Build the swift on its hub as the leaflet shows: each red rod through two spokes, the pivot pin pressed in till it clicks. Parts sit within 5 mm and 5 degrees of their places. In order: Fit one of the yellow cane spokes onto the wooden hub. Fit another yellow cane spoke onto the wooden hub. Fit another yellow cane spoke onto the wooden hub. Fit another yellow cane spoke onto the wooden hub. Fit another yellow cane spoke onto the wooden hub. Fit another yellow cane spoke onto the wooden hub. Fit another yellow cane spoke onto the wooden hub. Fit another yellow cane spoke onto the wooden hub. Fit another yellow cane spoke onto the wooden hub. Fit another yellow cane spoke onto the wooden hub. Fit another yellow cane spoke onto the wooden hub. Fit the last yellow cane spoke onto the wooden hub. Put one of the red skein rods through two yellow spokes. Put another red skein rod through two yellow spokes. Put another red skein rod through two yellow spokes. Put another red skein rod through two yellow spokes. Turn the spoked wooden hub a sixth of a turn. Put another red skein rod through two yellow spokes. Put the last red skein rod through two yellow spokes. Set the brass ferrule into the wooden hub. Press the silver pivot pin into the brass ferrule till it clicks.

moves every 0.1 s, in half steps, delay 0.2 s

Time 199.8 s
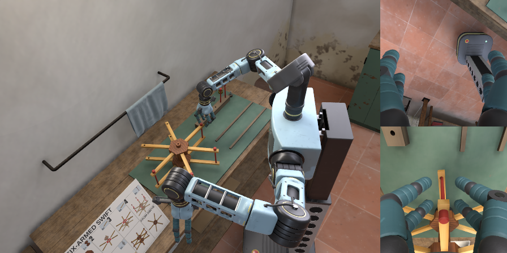C547 R490805545493599492576500435030t518477631i519523631m481523631r481477631e564733575 L472729363500600500518500598112t519566631i519434631m481434631r481566631e543689337

hold
hold
hold
R502516501495500503500
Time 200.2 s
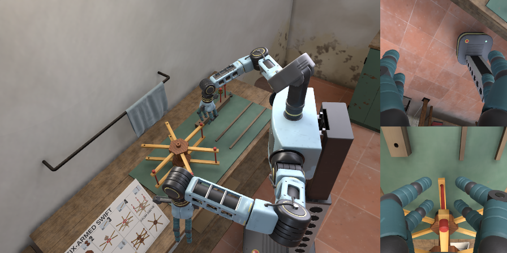C547 R493805549493599492576500435030t518477631i519523631m481523631r481477631e568732576 L473729363500600500518500598112t519566631i519434631m481434631r481566631e543689337

R503538503490500510500
R502568504482500516500
R502590507477500522500
R502604507473500524500
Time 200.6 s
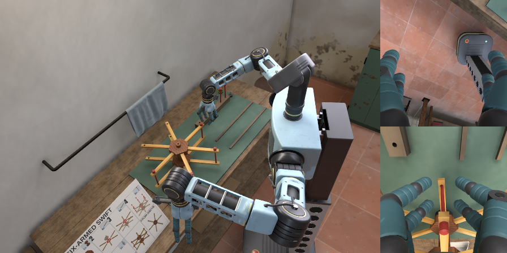C547 R493808549492599490576499435030t518477631i519523631m481523631r481477631e568733576 L473729363500600500518500598112t519566631i519434631m481434631r481566631e543689337

R502608507473500524500
R494594498478502521500
R486574489484502516500
R479550478491502511500e472522490
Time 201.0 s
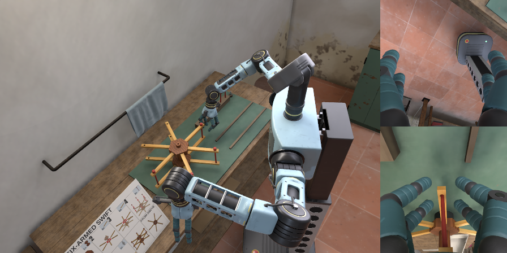C547 R493823549481595475577499436030t518477631i519523631m481523631r481477631e571737576 L473729363500600500518500598112t519566631i519434631m481434631r481566631e543689337

R478530474t500505500i500495500m500496500r500504500
R482516478
R488508483t500505500m500496500r500504500
Rt500505500i500495500m500496500r500504500
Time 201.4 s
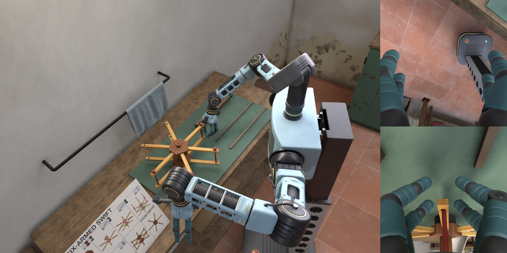C547 R490834547474591469576499435029t518478631i519522631m481522631r481478631e567741574 L473729363500600500518500598112t519566631i519434631m481434631r481566631e543689337

Rt500504500i500496500m500496500r500504500
Ri500496500m500496500r500504500
Rt500503499i500496499m500497499r500503499
R504498498t500506498i500492497m500492497r500508497
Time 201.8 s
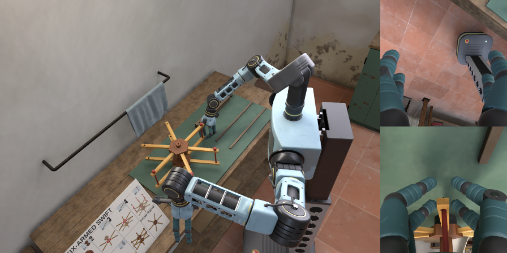C547 R488835544474591469576500435016t518484631i519516631m481517631r481483631e565742574 L473729363500600500518500598112t519566631i519434631m481434631r481566631e543689337

R505496497t500509496i500487495m500486495r500514495
R507496495t500509496i500487494m500485494r500515494
R508494494t500495502i500505502m500499501r500501501
R507496495
